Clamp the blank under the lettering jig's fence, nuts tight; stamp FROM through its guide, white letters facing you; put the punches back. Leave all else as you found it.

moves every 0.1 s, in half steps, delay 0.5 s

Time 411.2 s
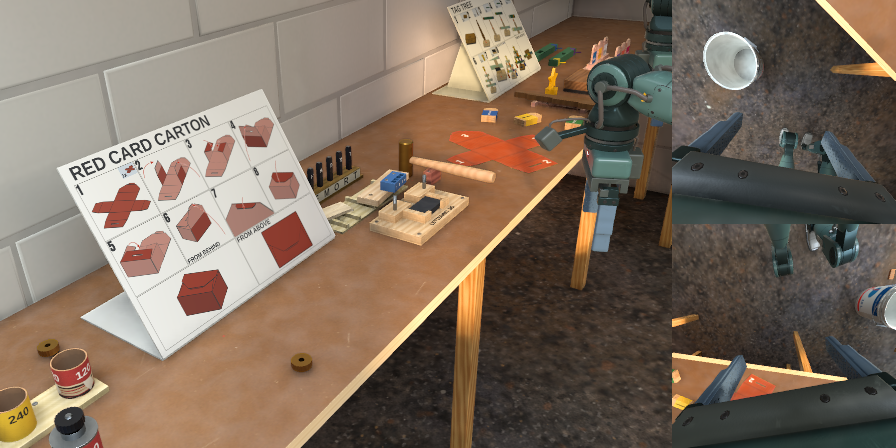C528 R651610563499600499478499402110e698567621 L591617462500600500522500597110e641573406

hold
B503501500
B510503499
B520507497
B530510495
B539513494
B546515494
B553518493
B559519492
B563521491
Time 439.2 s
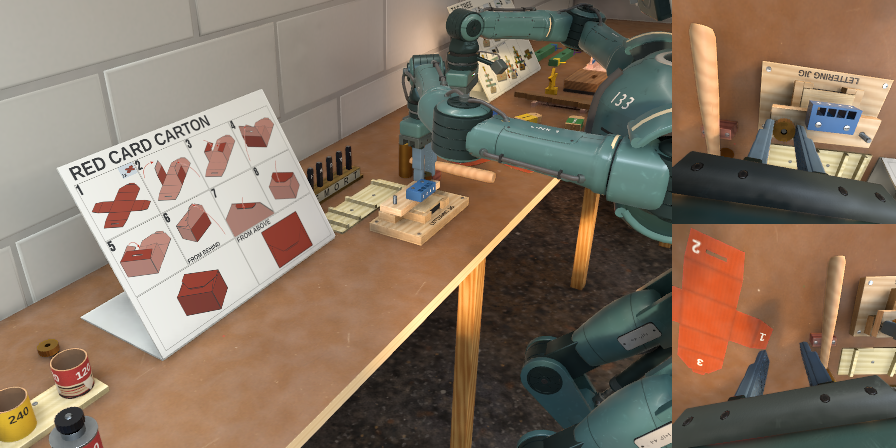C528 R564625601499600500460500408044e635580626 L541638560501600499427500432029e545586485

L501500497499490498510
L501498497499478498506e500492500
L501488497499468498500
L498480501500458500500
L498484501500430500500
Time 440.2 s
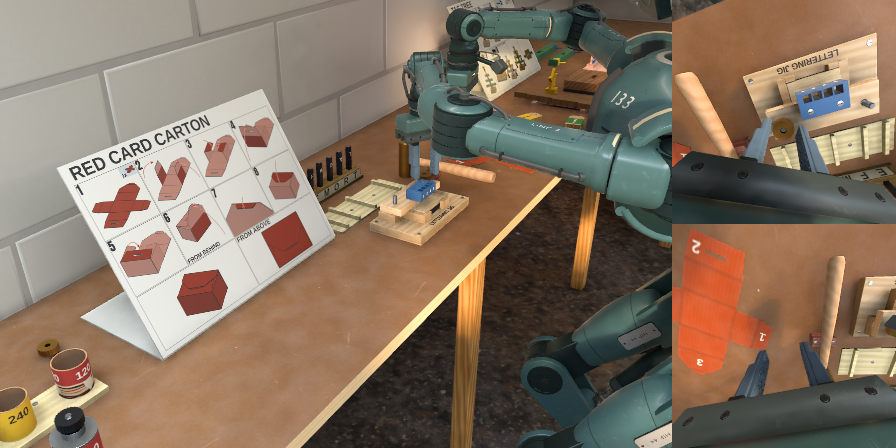C528 R564625601499600501460500408044e635580626 L541636559501600500411500455035e545585484

L503500501499386498500e499496498
L500500500499386498500
L498500501498386501500
L498502501498386501500e501496502
L500500500500388500500
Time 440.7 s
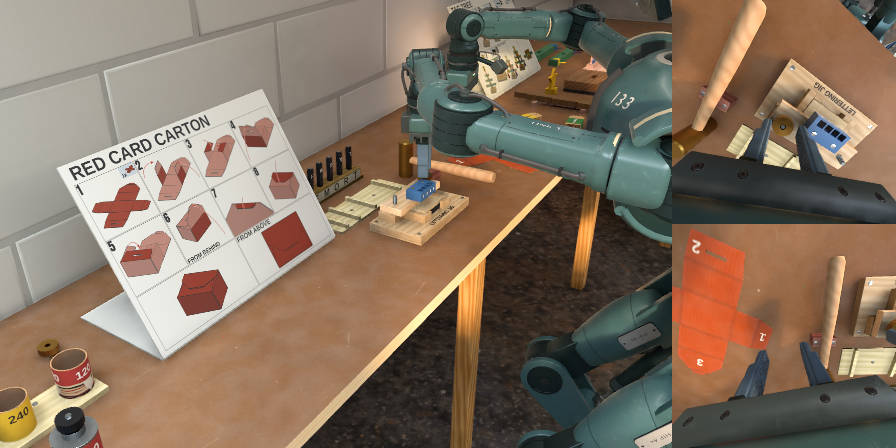C528 R564625601499600501460500408044e635580626 L541635559501600500485500401035e545584484

L500500500500388500500
L500500500499386498500e500494500
L500500500499386498500
L500498500500386500500
L500500500498386501500e502492499
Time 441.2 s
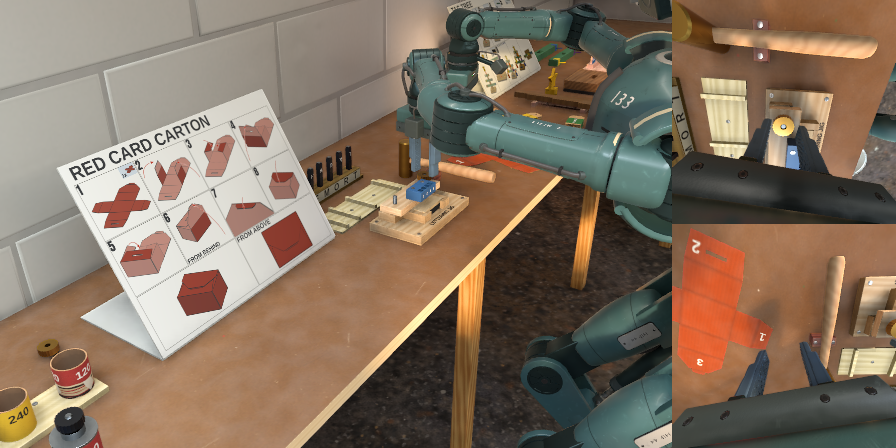C528 R564625601499600501460500408044e635580626 L541635560501600500578499437035e545583484

L500500500497386499500
L500500500499388498500
L500500500500388500500
L500500500500386500500e501492502
L500500500500386500500
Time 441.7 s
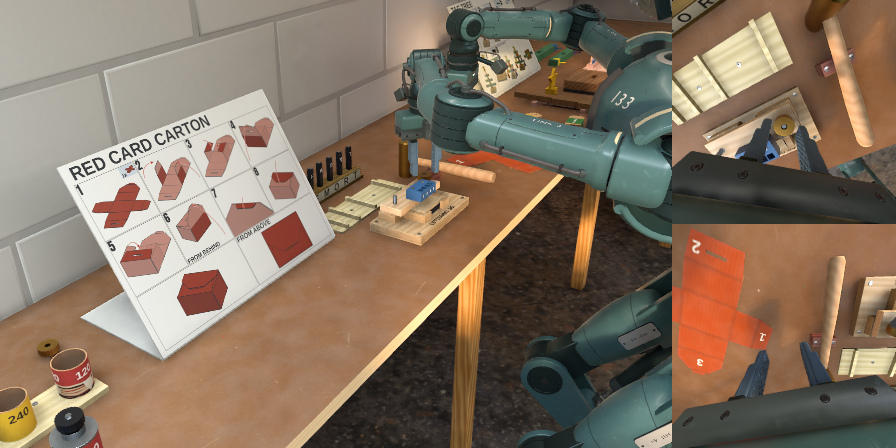C528 R564625601499600501460500408044e635580626 L541635560501600501594499534035e544582483

L500500500499386498500
L500500500499386498500e502492499
L500500500498388501500
L500500500498388501500
L500502500500392500500e502494504
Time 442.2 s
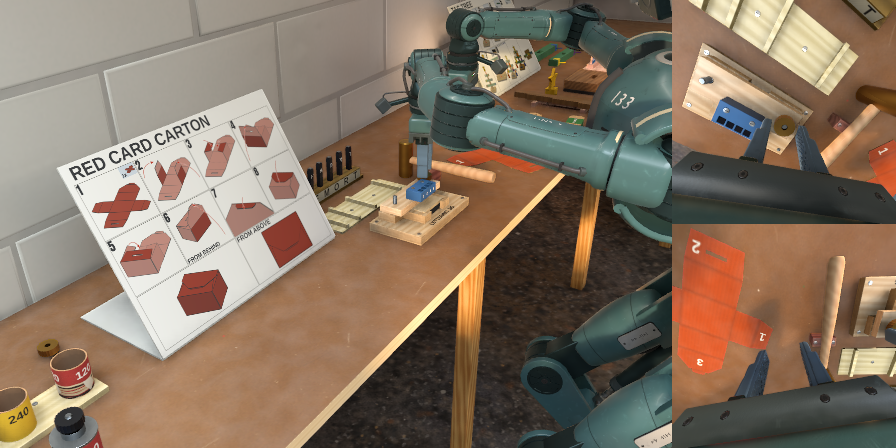C528 R564625601499600501460500408044e635580626 L541635560500600501519499598035e545581484

L500510500500416500500
L502518499500446500500
L502516499500474500500
hold
hold
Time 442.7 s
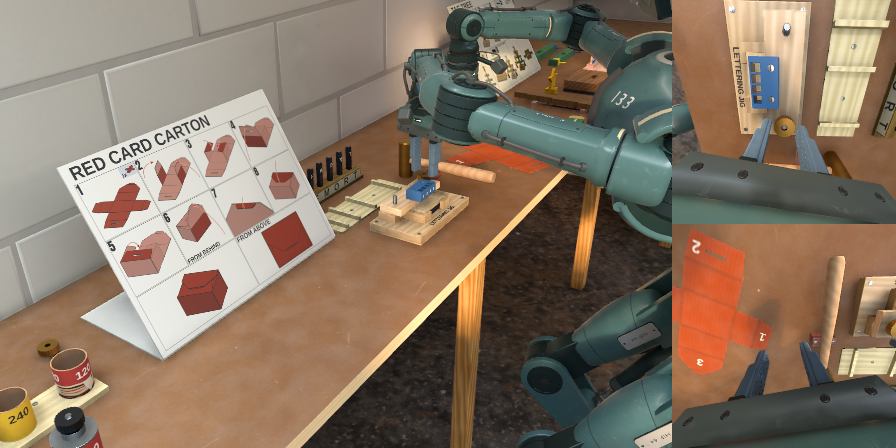C528 R564625601499600501460500408044e635580626 L541635560500600500426500567035e545579484

hold
L500500500500546500490
L500500500500590500500e499502498
L500502500502612499500
L503502501500612500500
